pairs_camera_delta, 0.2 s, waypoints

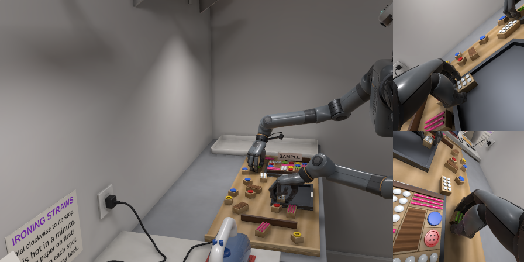R 306 185 1893, 3 97 26, -66 21 -72, 30, tips 17 24 124, 26 70 125, 6 70 125, -13 40 65. L 345 272 1536, -19 92 34, 93 28 -24, 32, tips 19 -24 122, 26 -72 124, 6 -72 124, -13 -42 56. Base. Camera 709, -3 -97 -26

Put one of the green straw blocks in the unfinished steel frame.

R: position x=+0 y=+0 z=+0 rotation rx=+0.0 ry=+0.0 rz=-0.1 grip=-16 thumb thumb_x=+1 thumb_y=+8 thumb_z=-2 index index_x=+0 index_y=-3 index_z=-1 middle middle_x=+0 middle_y=-2 middle_z=-1 ring ring_x=+0 ring_y=+0 ring_z=-2 | L: position x=+0 y=+4 z=-1 rotation rx=-0.3 ry=+0.0 rz=+0.1 grip=+7 thumb thumb_x=-2 thumb_y=+5 thumb_z=+1 index index_x=+0 index_y=-1 index_z=+0 middle middle_x=+0 middle_y=+0 middle_z=+0 ring ring_x=+0 ring_y=+0 ring_z=+0 | base forward=+0 left=+0 turn_left=+0.0
